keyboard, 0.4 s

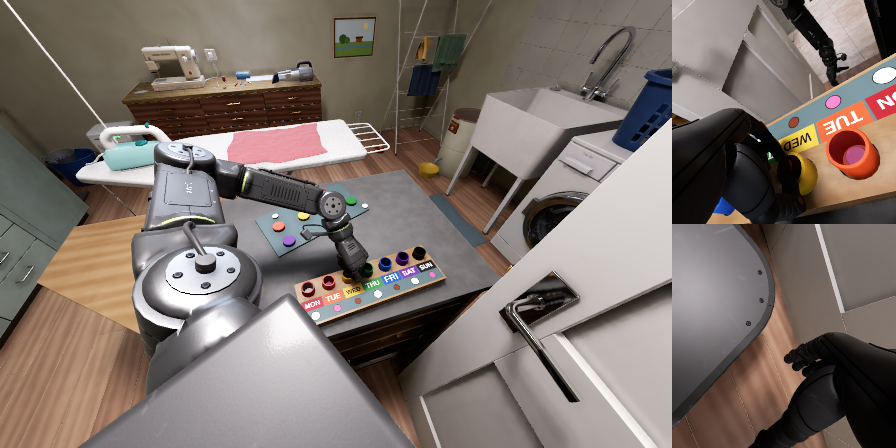R 168 1008 -281, -31 87 -39, 67 49 57, 81, tips 13 -10 103, 18 89 104, 3 90 105, -11 90 102, -24 88 86. L 35 535 316, 0 100 0, -63 0 78, 8, tips 15 -24 90, 15 -52 91, 5 -37 56, -8 -34 50, -18 -34 45. Base. Head 48 47. Camera 1363, 0 73 68, 100 0 0

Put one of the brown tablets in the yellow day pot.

L> z4 thumb 0 2 0 index 0 -3 0
